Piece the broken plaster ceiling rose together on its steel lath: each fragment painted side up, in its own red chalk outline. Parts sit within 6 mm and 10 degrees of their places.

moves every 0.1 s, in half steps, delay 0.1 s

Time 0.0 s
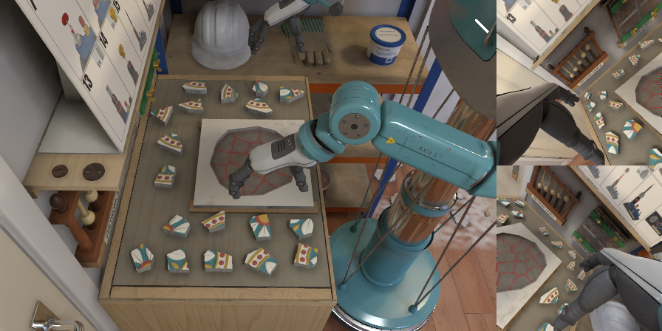C552 R521652460500600500400500497096t515488623i521606624m504606625e608612498 L512647353500600500600500503096t515512623i521394624m504394625e605612332

hold
R502494487500496500500t500506501i500494501m500494500 L499492503500496500500t500494501i500506501m500506500
R506482465500490500500t500511501i500489501m500488500 L499478507500488500500t500489501i500511501m500512500
R516456424500476500500t500511501i500488501m500488500 L500448516500472500500t500489501i500512501m500512500
R525428380500460500500t500512500i500488500m500488500 L500412525500452500500t500488500i500512500m500512500e459492529
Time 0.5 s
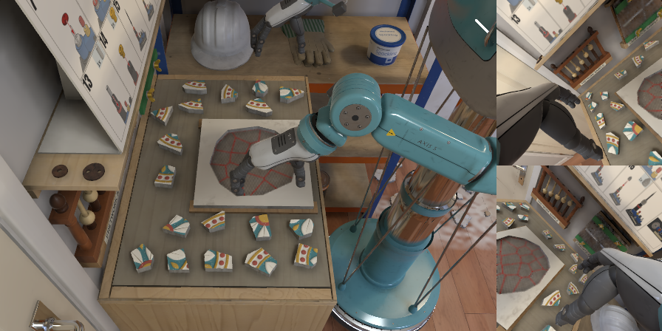C552 R522649455500600500400500492086t515496624i521597626m504598625e608612497 L512644354500600500600500509086t515504624i521403626m504402625e604612334

R532410377500450500500t500502500i500499500m500499500 L497388533500440500500t500497500i500501500m500501500e432476521
R531402404500446500500t500506500i500497500m500498500 L497384533500436500500t500495500i500503500m500502500e414462521
R528402451499446498500t500503500i500498500m500497500 L499406528499448498500i500502500m500503500e425464529
R526404498499446498500t500505500m500495500 L499438519499466498500t500495500m500505500e450476529
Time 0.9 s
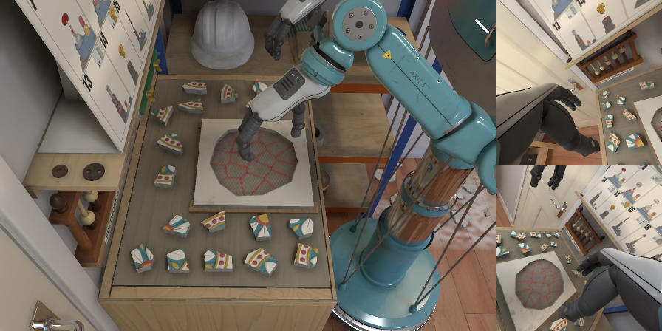C552 R528630432499600500410499456073t515503624i521591626m504592625e598611491 L512621361499600501587500550073t515497624i521409626m504408625e592608339

R522424520499456498500t500503500i500496500m500495500 L499468512499482498500t500496500i500504500m500505500
R514450522499472498500t500503500i500499500m500499500 Lt500498500i500501500m500501500
R505474513499486498500t500507500i500496500m500498500 Lt500494500i500504500m500502500
R501490506t500501500i500499500m500499500 Lt500499500i500500499m500501500
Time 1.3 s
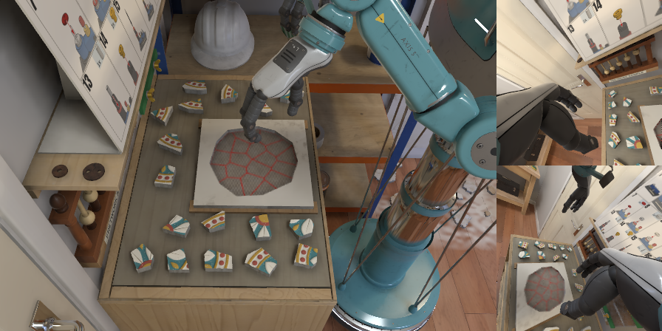C552 R532616435500600500425500434065t515508624i521587626m504587625e590605497 L512615363500600500580500560065t515493624i521413626m504413625e585604344

Rt500504500i500497500m500497500 Lt500496500i500503500m500502500
Rt500497500i500501500m500499500 Lt500502500i501500500
Li500501500
Ri500501500 Lt500502500
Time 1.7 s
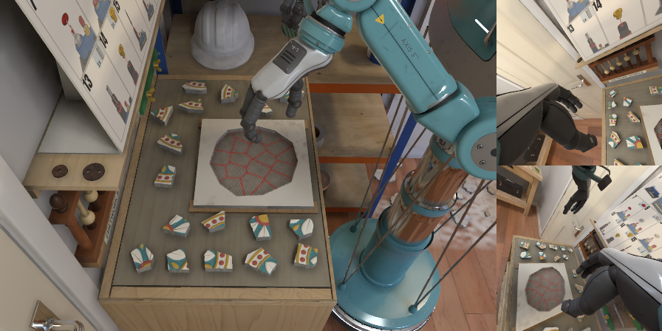C552 R533615435500600500426500433060t515511624i521585626m504585625e590605498 L512615362500600500580500559060t515490624i521415625m504414625e585604344

B500501500
Li500499500 B503509500
B509522500
B514536499
B517546499
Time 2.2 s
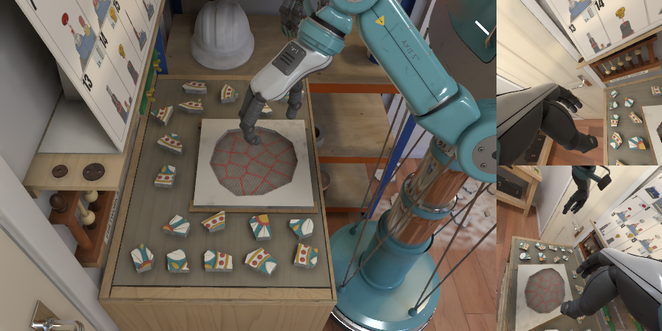C552 R532615432500600499426499433063t515508624i521586626m504586625e588605494 L511615360500600499580500559062t515491624i521415625m504414625e584604339

L497502490 B519551500
B519550500
B516544499
B512534499
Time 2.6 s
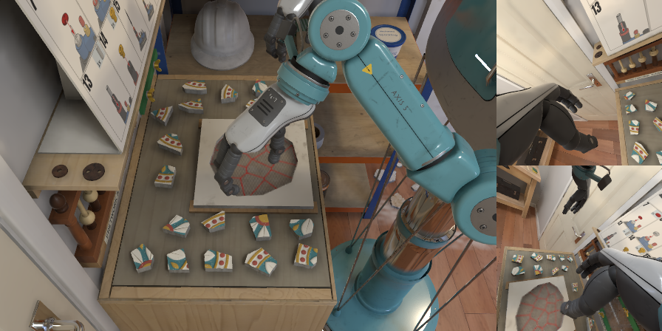C552 R523615408500600500426500433063t515508624i521586626m504586625e581605472 L503615336500600500581500559062t515491624i521415625m504414625e576604318

B508520500
hold
R502500508
hold
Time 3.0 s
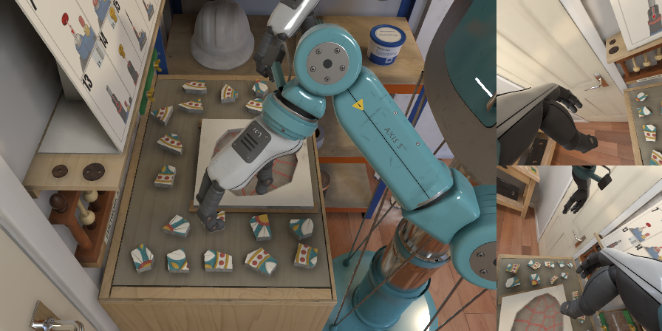C552 R519615397500600500426500433063t515508624i521586626m504586625e577605461 L499616325500600500581499559062t515491624i521415625m504414625e572604307

hold
hold
hold
hold
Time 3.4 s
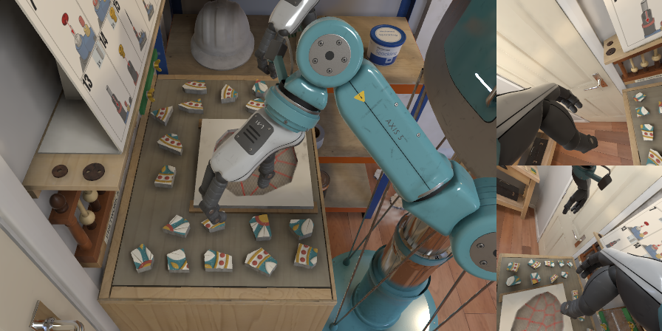C552 R520615399500600500426500433063t515508624i521586626m504586625e577605462 L499615327500600500581500559062t515491624i521415625m504414625e572604308

hold
hold
hold
hold
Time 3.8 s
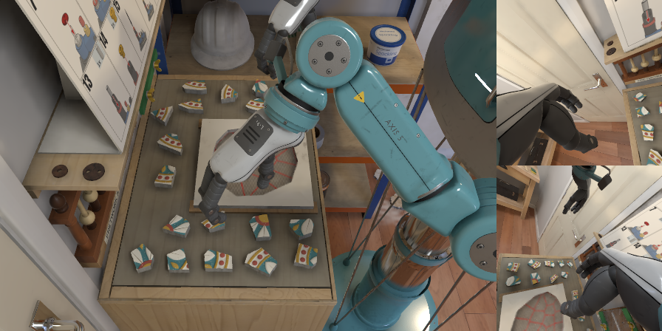C552 R520615399500600500426500433063t515508624i521586626m504586625e577605462 L499615327500600500581500559062t515491624i521415625m504414625e572604308

R500502500 L500502500
R501510502e497506504 L501508502e502512508
R501518502e497516506 L500518500e505524513
R500526500e496524505 L500528500e503532514
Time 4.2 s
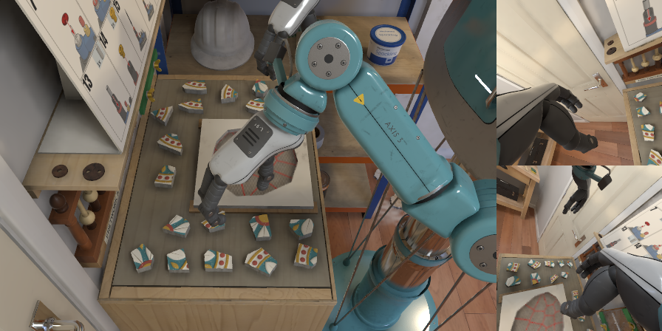C552 R520616399500600500426500433063t515508624i521586626m504586625e577605462 L499616327500600500581500559062t515491624i521415625m504414625e573605308

R499534498e496530505 L500534500e502538512
R499542498e497536506 L500542500e504544512
R500548500e501540506 L500548500e506548511
R501550502e503542505 L500552500e508548511
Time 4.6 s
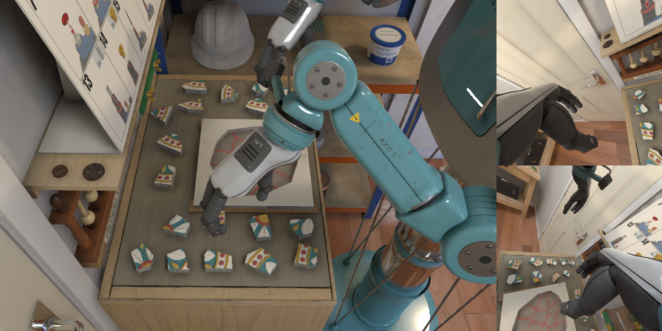C552 R520624399500600500426500433063t515508624i521586626m504586625e577612464 L499624327500600500581500559062t515491624i521415625m504414625e574614311

R500546500e500540504 L500546500e505546509
R500544500e497540504 L500544500e502544508
R500542500e497540504 L500542500e502544508
R500542500e497540504 L500542500e502544508
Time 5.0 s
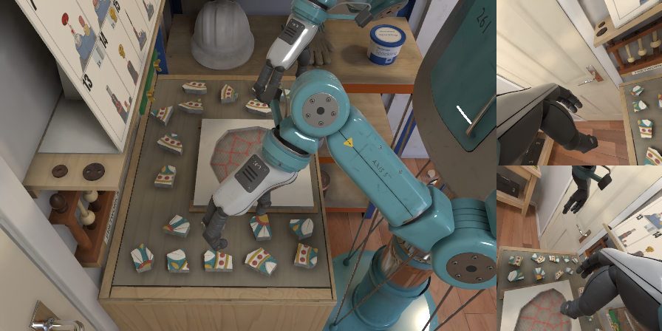C552 R520634399500600500426500433063t515508624i521586626m504586625e577621465 L499634327500600500581500559062t515491624i521415625m504414625e575624313

R500540500e496540502 L500538500e499542507
R500542500e496540502 L500542500e501544506
R500540500e496540502 L500540500e498544505
R500542500e496542502 L500542500e500544504
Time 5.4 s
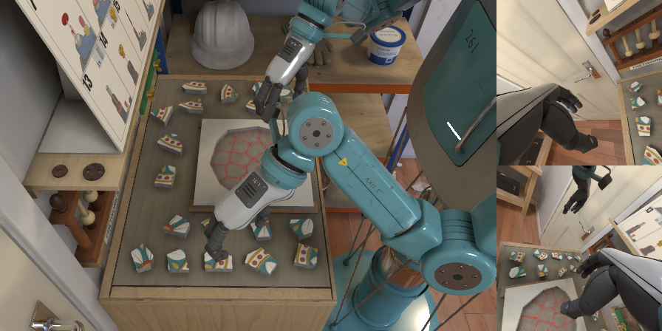C552 R520643399500600500426500433063t515508624i521586626m504586625e577629465 L499643327500600500581500559062t515491624i521415625m504414625e575633315

R500544500e499542503 L500544500e501544506
R500542500e497540504 L500544500e501544506
R500540500e496540502 L500540500e499544507
R500542500e496542502 L500542500e499544507
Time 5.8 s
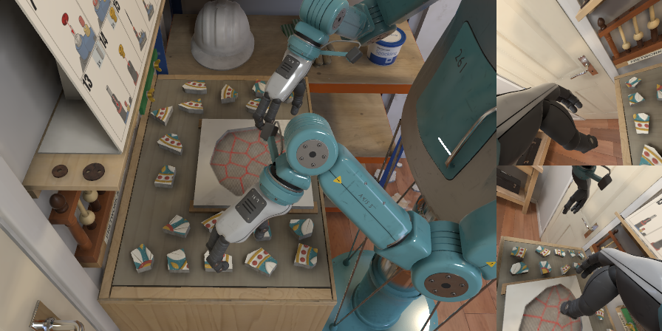C552 R520652399500600500426500433063t515508624i521586626m504586625e576638466 L499652327500600500581500559062t515491624i521415625m504414625e575643316

R500542500e496542502 L500542500e499544507
R500542500e496542502 L500542500e499544507
R500540500e495540503 L500540500e498544505
R500540500e495542503 L500542500e498544505
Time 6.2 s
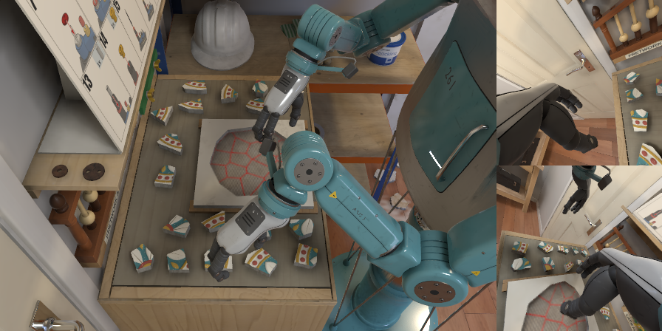C552 R520662399500600500426500433063t515508624i521586626m504586625e575647466 L499661327500600500581500559062t515491624i521415625m504414625e575653317

R500542500e496542502 L500542500e499544507
R500542500e496542502 L500542500e499544507
R500542500e495542503 L500542500e499544507
R500544500e495542503 L500544500e499546507
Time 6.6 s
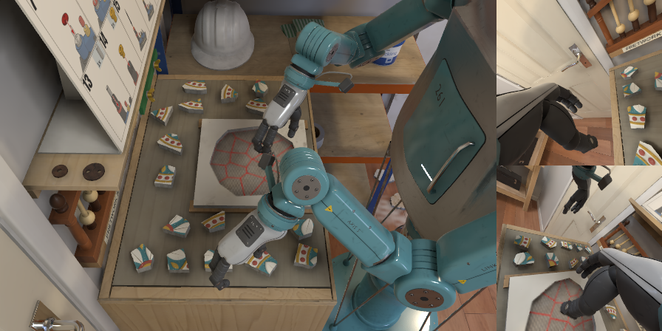C552 R520671399500600500426500433063t515508624i521586626m504586625e575656467 L499670327500600500581500559062t515491624i521415625m504414625e575662319

R500542500e495542503 L500542500e499546507
R498540501e495542503 L500540500e498544510
R498540501e495540503 L500542500e499544512
R500540500e493540504 L500542500e499544512
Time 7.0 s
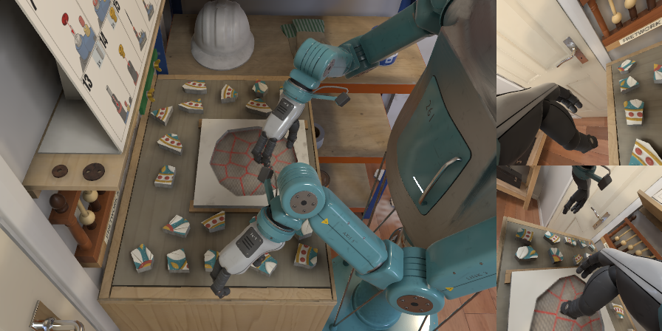C552 R520680399500600500426500433063t515508624i521586626m504586625e574666468 L499680327500600500581500559062t515491624i521415625m504414625e575672320

R502536499e491540505 L500536500e497544511
R500530500e488540502 L500528500e492542511
R500520500e489528501 L500518500e493530513
R500510500e495512503 L500510500e499516514
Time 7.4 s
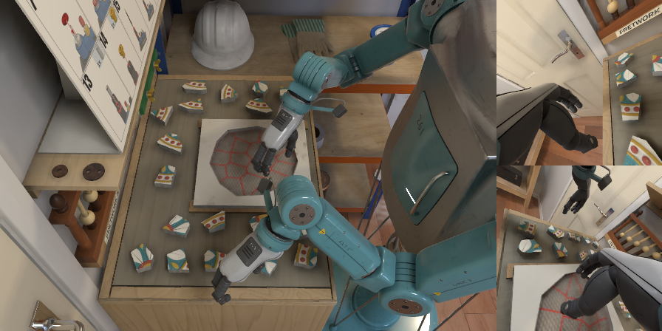C552 R520687399500600500426500433063t515508624i521586626m504586625e572674469 L499687327500600500581500559062t515491624i521415625m504414625e575682323

Le503504510
hold
L500502500
hold
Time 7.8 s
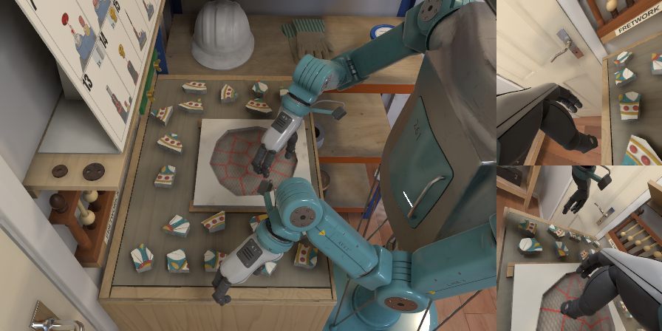C552 R520688399500600500426500433063t515508624i521586626m504586625e571676469 L499688327500600500581500559062t515491624i521415625m504414625e575684325

hold
R505502484500496500500 L494502501500512500500e498500479
R512504462500488500500 L486502503500530500500e493500454
R522508422500476500500 L473502501500558500500e485494413
R533512387500466500500 L464502501500580500500e479480375
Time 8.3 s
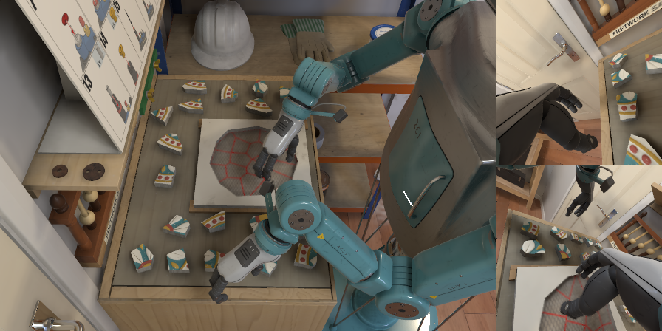C552 R521689395500600500428500430063t515508624i521586626m504586625e570676467 L498689327500600500586500551062t515491624i521415625m504414625e574684320

R539514368500460500500 L470502500502568499500e480474390
R542514362500456500500 L482502500503544501500e489482438
R542512367500456500500 L491502505503522501500e497494477
R538512376498460501500 L496500502
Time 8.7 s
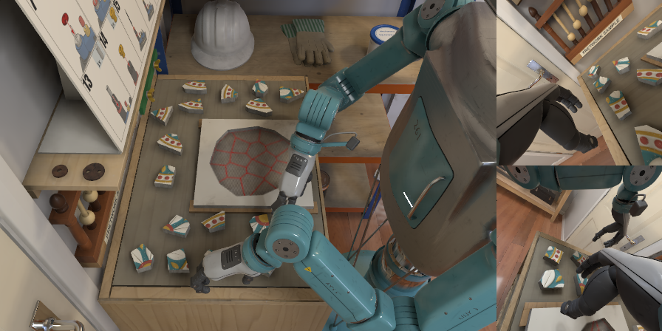C552 R529692369500600501451501413063t515508624i521586626m504586625e563678449 L492689327500600499600500507062t515491624i521415625m504414625e570680300

R528510408498472501500
R517506446498484501500
R507502478
R502500495499498498500
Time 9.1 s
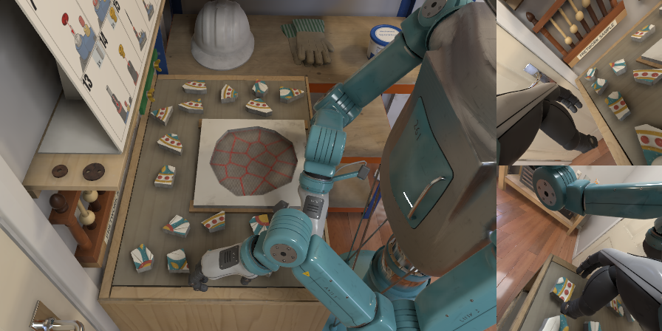C552 R535694349500600501471501404063t515508624i521586626m504586625e559676434 L491689328500600500600500504062t515491624i521415625m504414625e570680299

hold
hold
Rt500503500i500498500m500497500
R498506501498500501500i500499500m500499500
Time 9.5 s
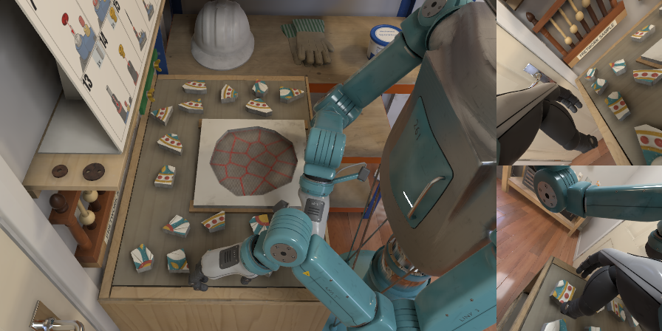C552 R535694348500600501472501404063t515508624i521586626m504586625e559676433 L491689328500600500600500504062t515491624i521415625m504414625e570680299

R498510501t500507500i500496500m500498500
R500512500t500501500i500500499
R500512500t500504500i500497500m500497500
R500512500t500498500i501500500m500499500
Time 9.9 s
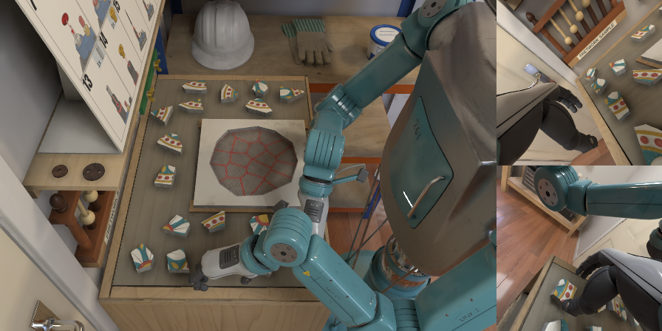C552 R535695348500600500472500404056t515512624i521583625m504584625e559677434 L491689328500600500600500504062t515491624i521415625m504414625e570680299

R500512500i500499500
R500512500
R500512500
R500512500i500501500
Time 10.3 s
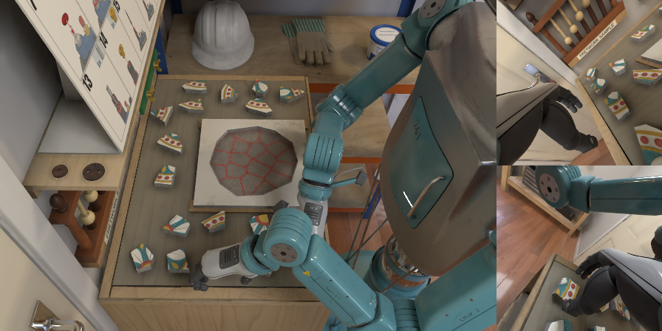C552 R535698348500600500472500404056t515511624i521582625m504582625e560678434 L491689328500600500600500504062t515491624i521415625m504414625e570680299

R500512500
R500512500
R500512500
R500510500
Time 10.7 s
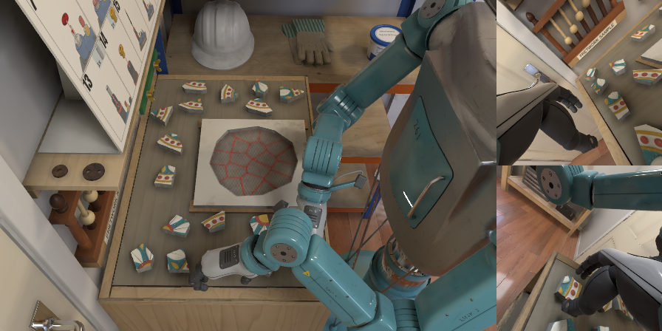C552 R535700348500600500472500404057t515511624i521583625m504583625e561678435 L491689328500600500600500504062t515491624i521415625m504414625e570680299

R500510500
R500512500
R500512500
R500510500
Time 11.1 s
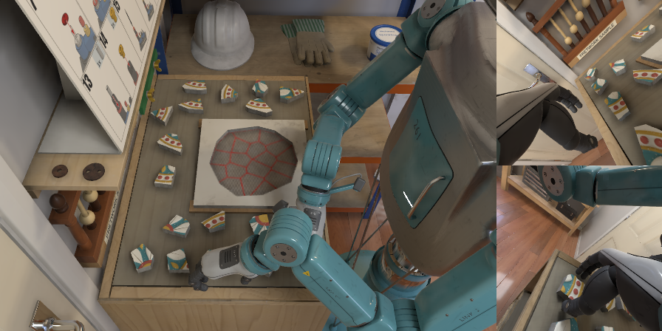C552 R535703348500600500472500404057t515511624i521583625m504583625e562679435 L491689328500600500600500504062t515491624i521415625m504414625e570680299

R500508500
R500506500
R500506500
R500508500
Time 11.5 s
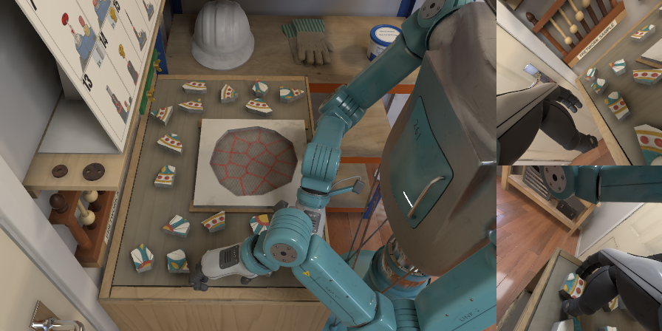C552 R535705348500600500472500404057t515511624i521583625m504583625e563679435 L491689328500600500600500504062t515491624i521415625m504414625e570680299

R501508502
R499506503
R500500500
hold
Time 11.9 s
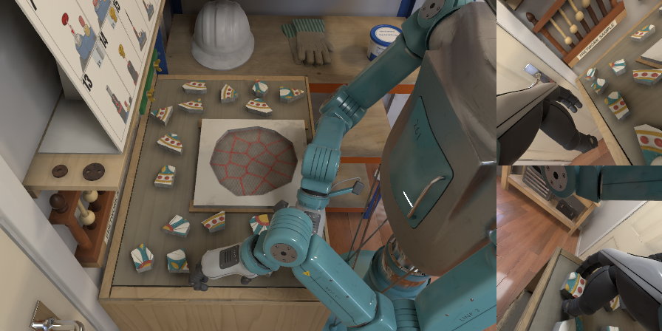C552 R535706348500600499472499404057t515511624i521583625m504583625e563679436 L491689328500600500600500504062t515491624i521415625m504414625e570680299

hold
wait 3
R499492503t500503500i500496500m500497500
R499486503t500505500i500495500m500495500
R498488501i500495500m500495500
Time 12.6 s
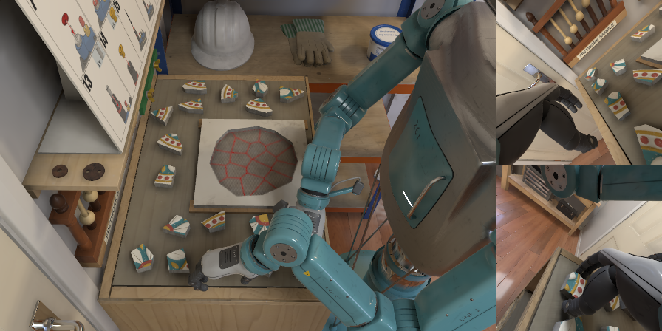C552 R535705348500600500472500404056t515511624i521582625m504582625e563679436 L491689328500600500600500504062t515491624i521415625m504414625e570680299

Rt500504500i500495500m500495500
Rt500504500i500495500m500495500
Rt500504500i500495500m500495500
Rt500504500i500495500m500495500
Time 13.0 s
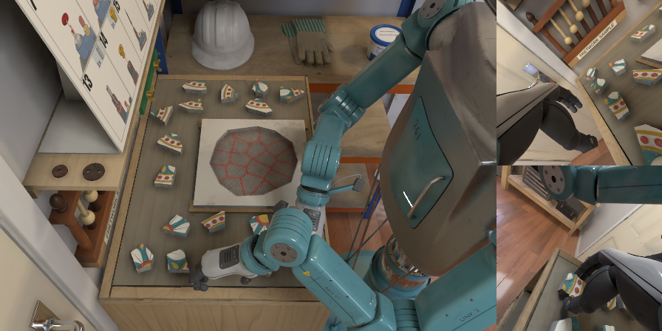C552 R534703348500600500472500404044t515516625i521576625m504576625e562679436 L491689328500600500600500504062t515491624i521415625m504414625e570680299

Rt500501500i500499500m500499500
Rt500505499i500498499m500499499
Rt500509498i500497499m500498499
Rt500509499
R500496500i500495500m500496499
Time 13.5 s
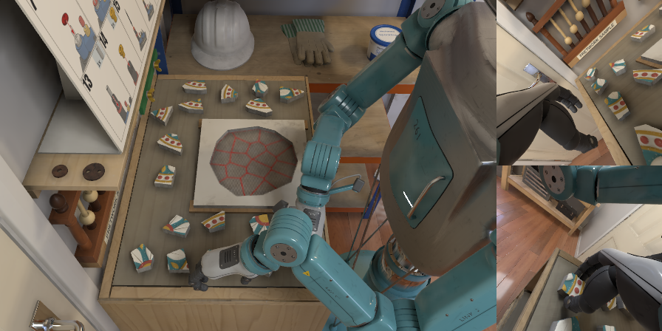C552 R534703348500600500472500404041t515518624i521574625m504574625e562679435 L491689328500600500600500504062t515491624i521415625m504414625e570680299

R500476500
R498454501 L501500502500498500500
R492452511 L505500504503492501500
R482464526 L515504510507480501500
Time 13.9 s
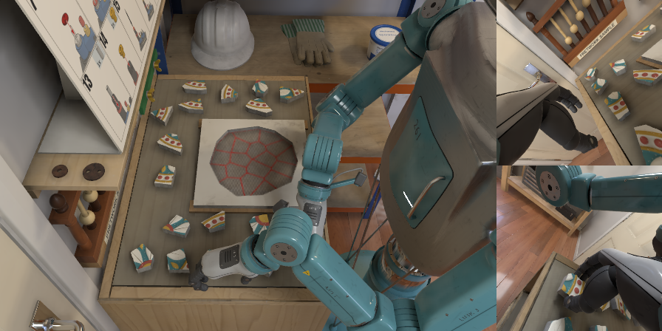C552 R534697348500600500472500404041t515518625i521573626m504574625e560678435 L492689328500600500600500505062t515491624i521415625m504414625e570680300

R461478555500498500500 L530506522515458503500e518514513
R441490581500496500500 L544510536521436505500e524514510
R432498597500494500500 L551512541523426508500e525516516
R429500601 L554514546523422513500e532522539
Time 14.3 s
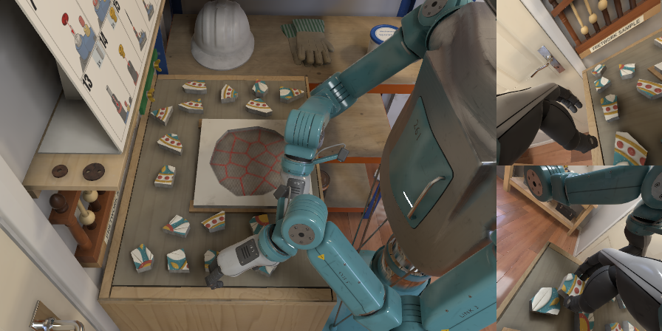C552 R525693362500600500474500403041t515518625i521573626m504574625e557675443 L499691334495599512592500540062t515491624i521415625m504414625e573682302

R427500602502496499500 L555516543522422516500e542526562
R427500602502496499500 L552516543518428517500
R428500599500496500500 L538516532512448514500e544518565
R428500599501496502500 L521516518506470508500e530512543
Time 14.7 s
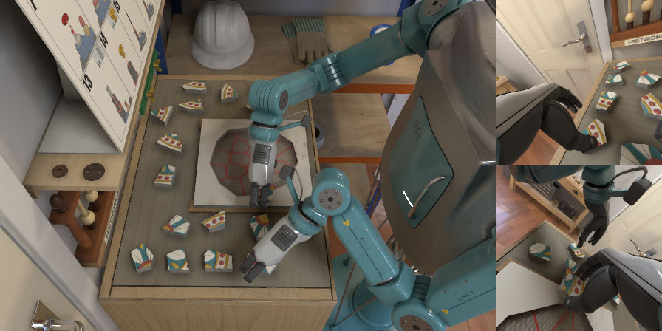C552 R510693384500600500477500403041t515518625i521573626m504574625e556670458 L509694343475595519558500581062t515491624i521415625m504415625e582687313

R427500602503496501500 L508510507502486504500
R427500600502496499500
R430502598500496500500
R437504590500496500500
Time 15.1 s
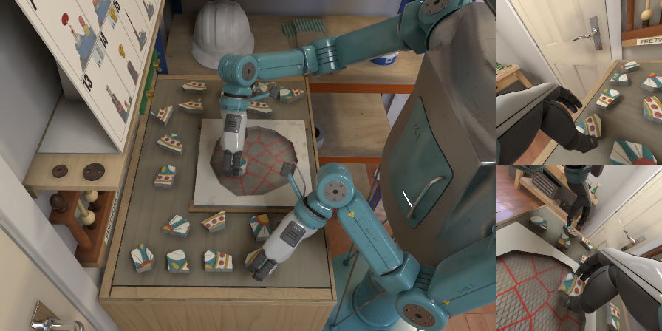C552 R494693406500600500481500402041t515518625i521573626m504574625e554664467 L511695345470594517550500587062t515491624i521415625m504415625e586689319

R453506566501496502500
R472510537
R489506517
hold
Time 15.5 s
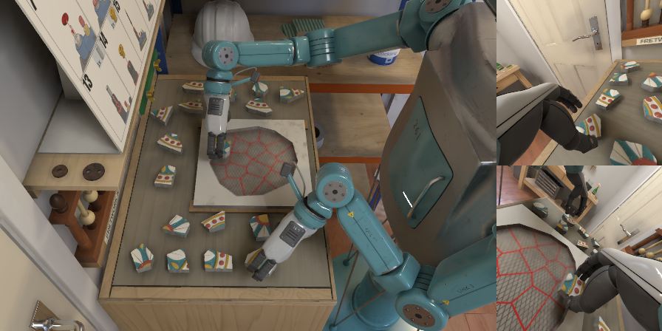C552 R486695418500600500483500402041t515518625i521573626m504574625e551659469 L511695345470594517550500586062t515491624i521415625m504415625e586689319

R500500500
hold
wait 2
R503502496499500498500
R505506493
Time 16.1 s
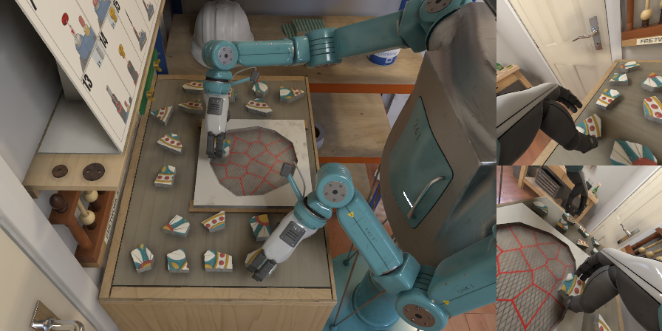C552 R486695419500600500483500402041t515518625i521573626m504574625e551659469 L511695344471594517550500586062t515491624i521415625m504415625e586689319

R504512495497500499500
R503516501494500501500
R499518503492500502500
R497518504493500504500
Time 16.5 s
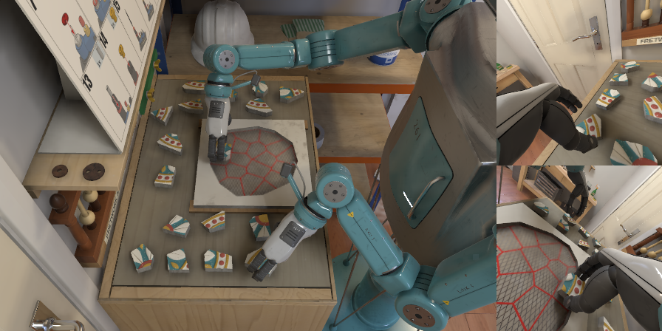C552 R486698418500600497483497402041t515518625i521573626m504574625e552660469 L511695344471594517550500586062t515491624i521415625m504415625e586689319

R499518503493500504500
R499514503494500501500t501508499m500497500
R499508503
hold
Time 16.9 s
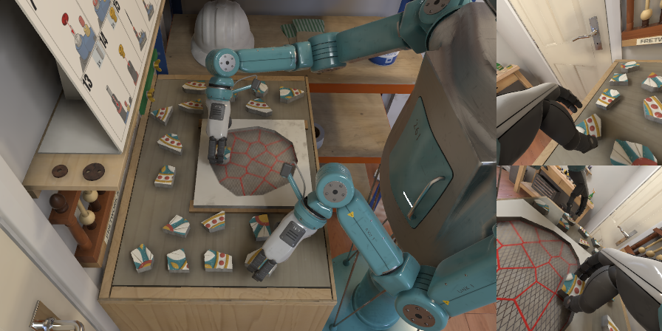C552 R486701418498600492483492402041t515518625i521573626m504574626e554662469 L511695344471594517550500586062t515491624i521415625m504415625e586689319

R500500500
hold
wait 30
Rt500504499i500498499m500498499 L501520502t500495500i500506500m500505500
R499500498t499500500i500499500m500499500 L502538504
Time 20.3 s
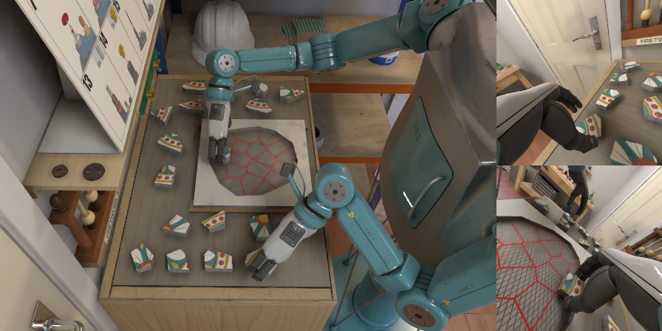C552 R486701418498600492483492402041t516518625i521573626m504574626e554662469 L511695344471594517550500586062t515491624i521415625m504415625e586689319

Rt500499500i500501500m500501500 L501542502m500505500
R499496498t500499500i500502500m500502500 L500534500t500496500i500505500m500505500
R500482500t500498500i500503500m500503500 L500520500t500496500i500505500m500505500
R501466502501500502500t500497500i500503500m500503500 Lt500496500i500505500m500505500
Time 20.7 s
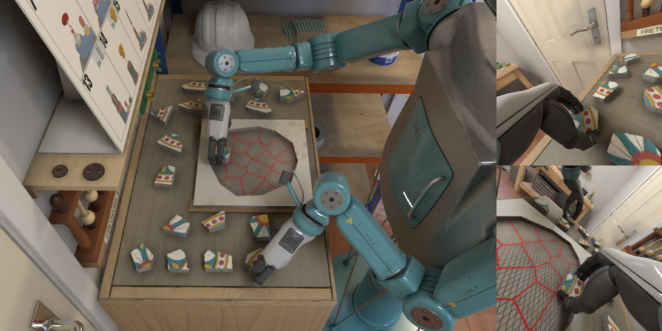C552 R486701418498600492483492402044t515516625i521575626m504575626e554662469 L511703345471594517550500586051t515487624i521421625m504420625e590690318

R507462512502508508500t500492500i500509500m500509500 Lt500496500i500505500m500505500
R515470524505520518500t500488500i500513500m500513500 Lt500496500i500505500m500505500
R529480546512536530500i500513500m500512500 Lt500496500i500501500m500505500
R539484565519550540500 Lt500501500i500499500m500502500
